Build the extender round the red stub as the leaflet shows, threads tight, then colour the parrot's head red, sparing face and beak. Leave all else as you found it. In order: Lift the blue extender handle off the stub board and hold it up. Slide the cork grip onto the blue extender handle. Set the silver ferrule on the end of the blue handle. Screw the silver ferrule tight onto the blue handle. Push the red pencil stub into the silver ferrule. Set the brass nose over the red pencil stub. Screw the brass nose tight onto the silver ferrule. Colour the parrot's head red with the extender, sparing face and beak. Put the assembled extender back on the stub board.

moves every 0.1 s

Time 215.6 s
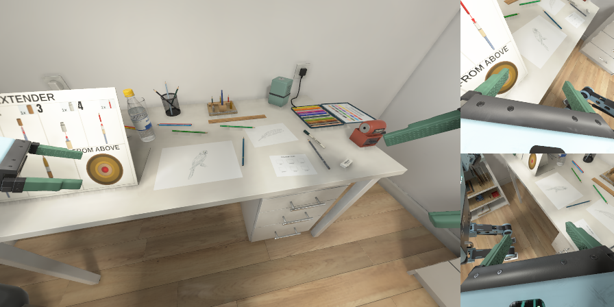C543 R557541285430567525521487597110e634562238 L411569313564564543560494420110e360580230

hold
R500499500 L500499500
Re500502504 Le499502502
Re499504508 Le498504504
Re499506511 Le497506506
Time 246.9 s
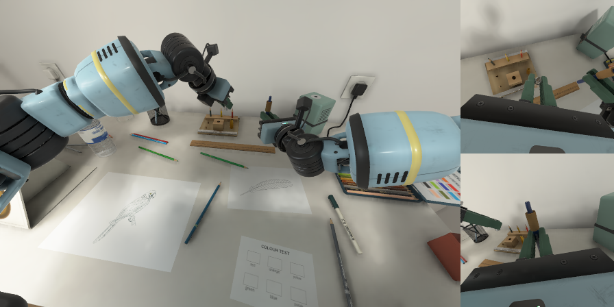C543 R528562363478509597598501522010e599522275 L501556372547573550573500432012e414536301

L546460470500538496500
L543462471503536494500
L538466474504532494500
L527475482503523495500
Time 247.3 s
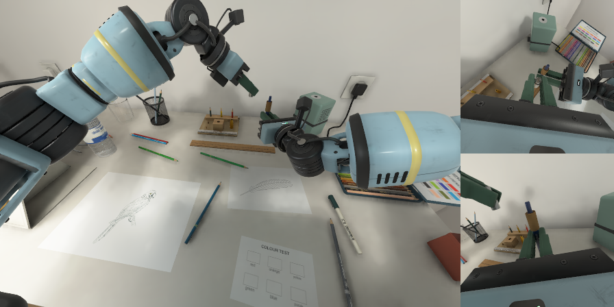C543 R528562363478509597598501522010e599522275 L519540360571567522531499405012e423534303

L516485489502514496500
L507493495501507498500
hold
L500500500
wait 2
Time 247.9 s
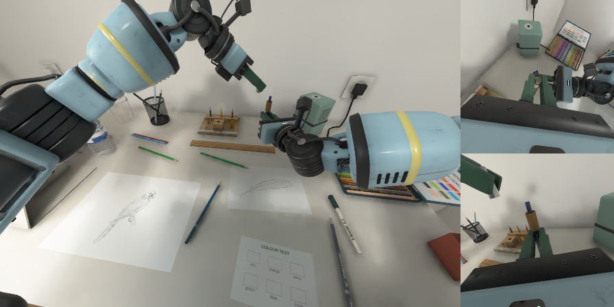C543 R528562363478509597597501522010e599522275 L522538358574565517522500402012e427534303

hold
hold
L509501502
L518502504
L522502505
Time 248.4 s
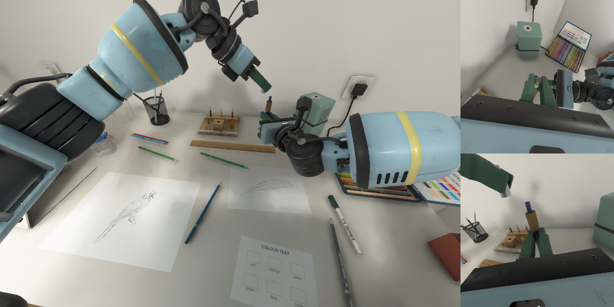C543 R528562363478509597598501522010e599522275 L527538359574565516522500402012e431533304

L519502505
L512504503
L505506501
L501507501
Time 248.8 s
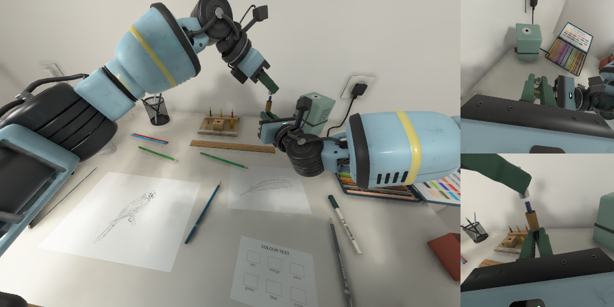C543 R528562363478509597597501522010e599522275 L531540360574565516522500402012e437533304

L500508501501500500500
L500510500
L500511499
R500499500 L499508500
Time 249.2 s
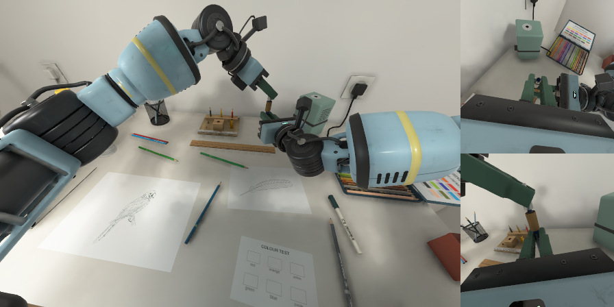C543 R528562363478509597597500522010e599522275 L531545360574565517522500402012e435536304

hold
hold
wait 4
L500501500500500500510
L500501500500500500509
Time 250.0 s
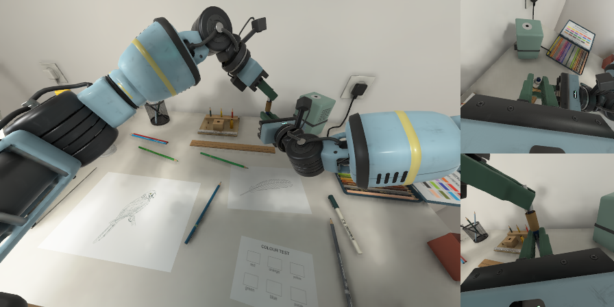C543 R528562363478509597598500522010e599522275 L531545360574565517522500402022e435536304

L500500500
hold
R500500500501500496500 L498500499500500501500
R500500500503500488500e499501501 L495500498499500503500
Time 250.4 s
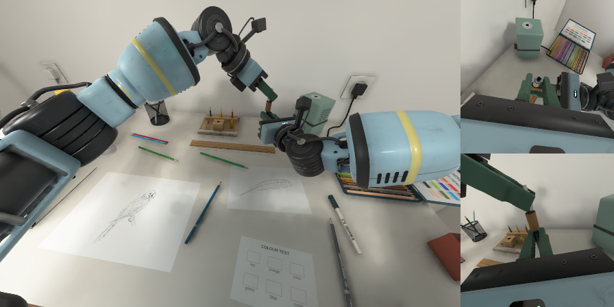C543 R528562363478509597597496522010e599521275 L530545360573566517522500402021e435536304

R500500500505500481500e500503501 L491501498499500505500
R501501500505500477500e498501501 L487502497499500506500
R500501500506500475500e496499502 L485505496498500506500
R499500500506500473500e496500502 L484506496498500506500
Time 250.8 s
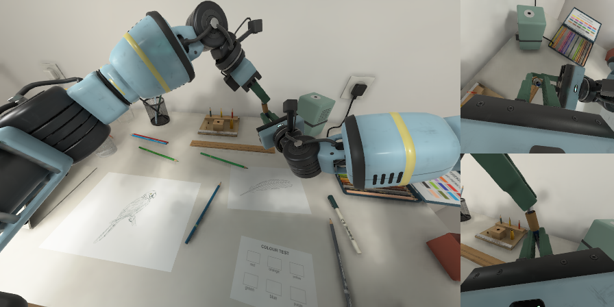C543 R528562364481508598589460520010e598522276 L525547359567572515522500402021e433534304

R500500500505500475500e498502502 L485508496499500506500
R501500500505500479500 L486509497499500506500
R500500500504500486500 L491506498491491502500
L496503499478475497500
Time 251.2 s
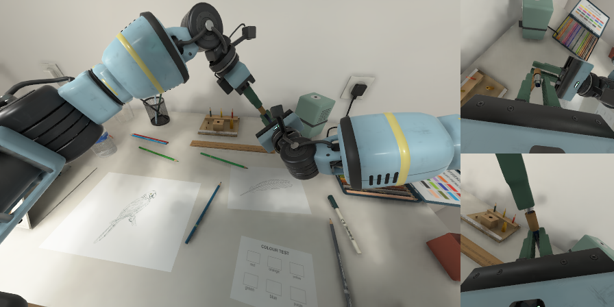C543 R528562363483506598575436517010e597521277 L520550358562577514532491406021e430534304

R500499500500500499500 L499501500470463493500
L500500500468459492500
R500500500 L500500500467459493500
L500499500467459493500
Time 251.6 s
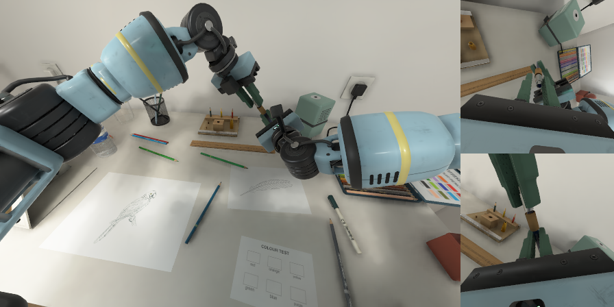C543 R528562364483507598575436517010e596521277 L520550358562577514573449456021e429533304

L501499500467459492500
L500500500467458492500
L499501500467459493500e496494498
L500500500467459492500
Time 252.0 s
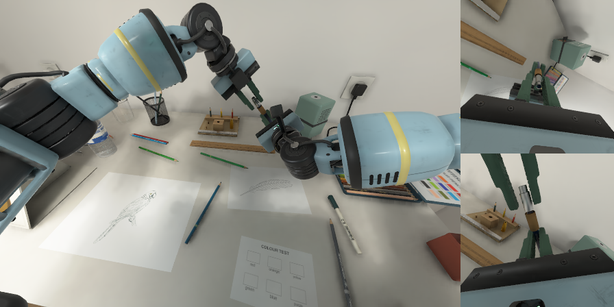C543 R528562363483507598575436517010e596521277 L520550358562577514570437534021e429531303

L500499500467459492500
L500500500467459493500
L500501500467459493500
L500500499467459492500
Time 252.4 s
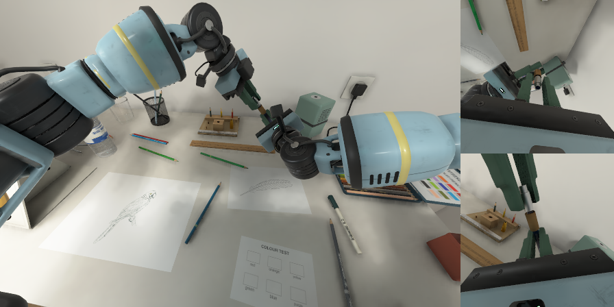C543 R528562363483507598575436517010e596521277 L520550358562577514523465591021e428530303

L500500500467459492500
L500500500468459493500
L500500500475468494500
L500500500487485497500
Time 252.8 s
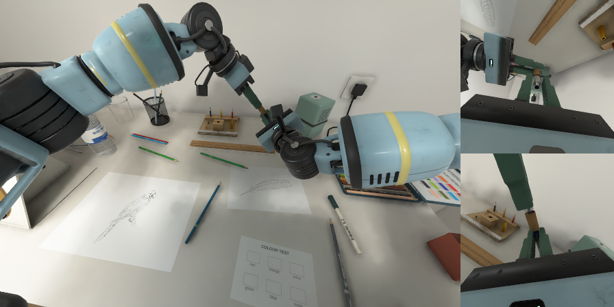C543 R528562363483507598575436517010e596521277 L520550358562577515472504596021e427528303

hold
L500500500500500500500
hold
hold
hold
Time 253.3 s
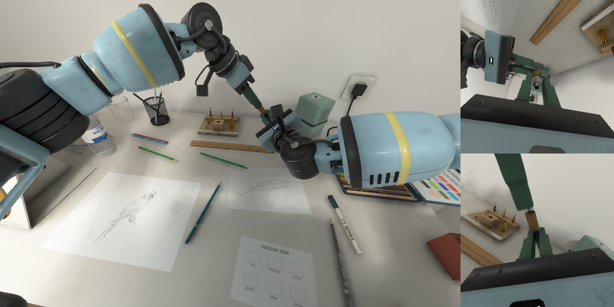C543 R528562363483507598575436517010e596521277 L520550358562577514472505596021e428528303

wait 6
L500498499
L500497499
L500497499499500501500
L500499500
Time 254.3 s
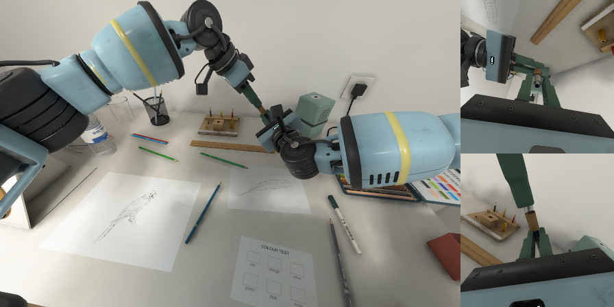C543 R528562363483507598575436517010e596521277 L519549357562577514472506596021e428527303

L500500500500500500500
L500500500
hold
hold
L500500500500500500479
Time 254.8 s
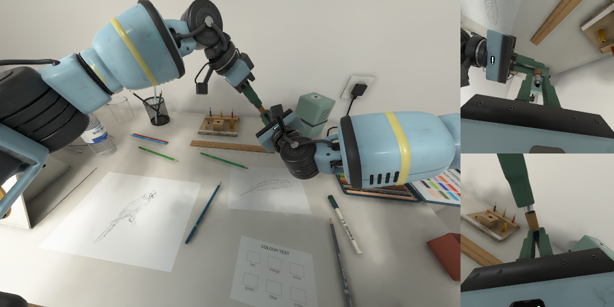C543 R528562363483507598575436517010e596521277 L520549357562577514472506596021e428527303

hold
hold
hold
L500500500508510502500
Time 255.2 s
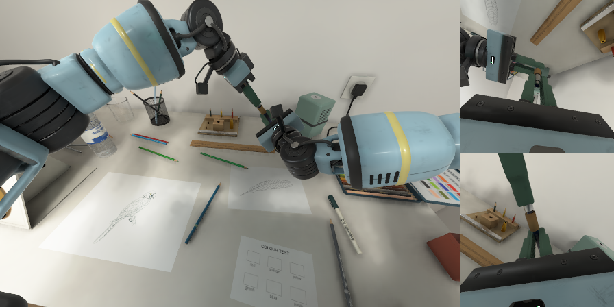C543 R528562363483507598575436517010e596521277 L519549357562577514472506596012e428527303

L501501500523529505500
L501501500533541507500
L501501500535544508500
L501500500535546508500
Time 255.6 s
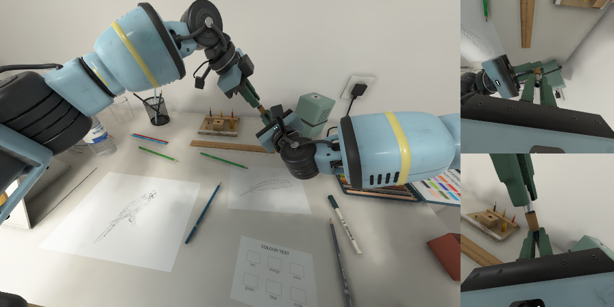C543 R528562363483507598575436517010e596521277 L520549358562577514525464590012e428529303

L501500500536546508500
L500501500536545508500
L500501499536545508500
L500501499536546508500
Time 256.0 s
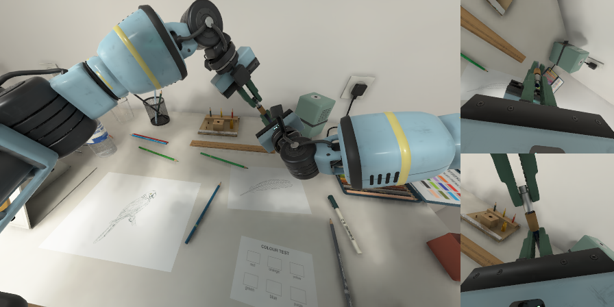C543 R528562363483507598575436517010e596521277 L520549358562577514573437525012e429531303

L501501499536546508500
L501501500535546508500
L500501500535546509500
L500501500536546508500
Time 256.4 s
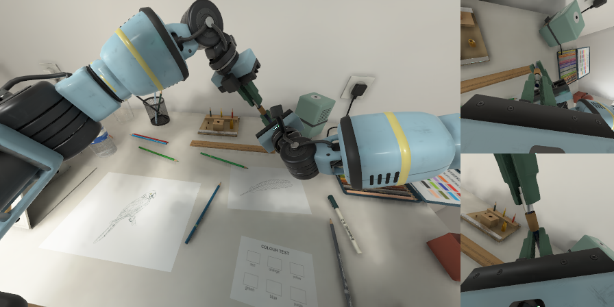C543 R528562363483507598575436517010e596521277 L520549358562578514568456441012e430532303

L500501499536546508500
L500501500536546509500
L500501500535546509500
L500501500535546508500
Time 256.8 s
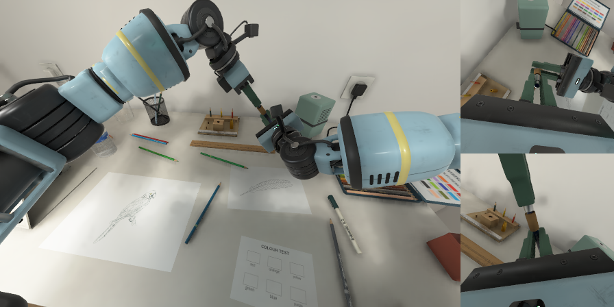C543 R528562363483507598575436517010e596521277 L520549358562578514512508401012e430534304

L500501500535545508500
L499501500536545508500
L500501500536546509500
R500500500500500500500 L500502500536546509500
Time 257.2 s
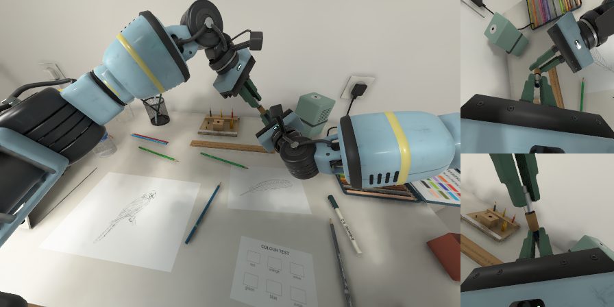C543 R528562364483507598575436517010e596521277 L520549357562577514448554434012e431535304

L500501500535546509500
L499501500535545508500
L500501500536545508500
L500501500536546509500
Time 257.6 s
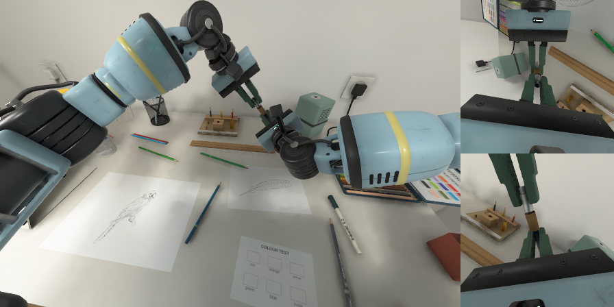C543 R528562363484507598575436517010e596521277 L520549357562577514422560515012e430536304

L500500500535545509500
L500501500528535507500
L500501500513517503500
hold
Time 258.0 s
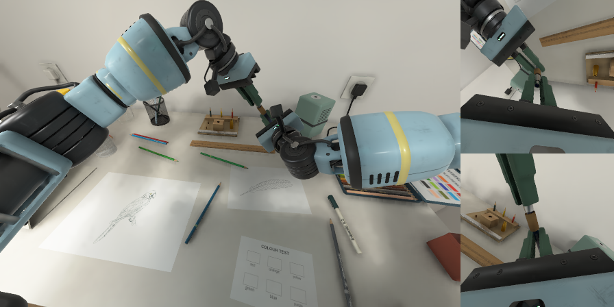C543 R528562363483507598575436517010e596521277 L520549358562577514439537570012e431536304

hold
hold
L500500500500500500510
L500500500500500500509
hold
